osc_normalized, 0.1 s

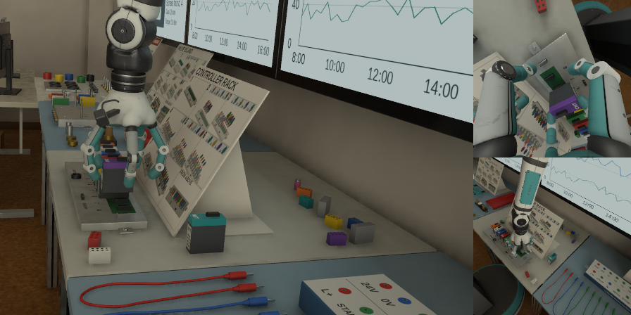R 263 -179 875, 0 8 -100, -8 99 8, 93, tips 0 -53 147, 51 -16 146, 34 43 147, -34 43 147, -50 -17 146. Base. Camera 124 -1185 1160, 32 92 -24, 95 -31 9

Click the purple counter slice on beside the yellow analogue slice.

[-0.002, 0.003, -0.005, 0.000, 0.000, 0.000, 0.01, 0.000, 0.000, 0.000, 0.000, 0.000, 0.000, 0.000, 0.000, 0.000, 0.000, 0.000, 0.000, 0.000, 0.000, 0.000, 0.000, 0.000, 0.000]
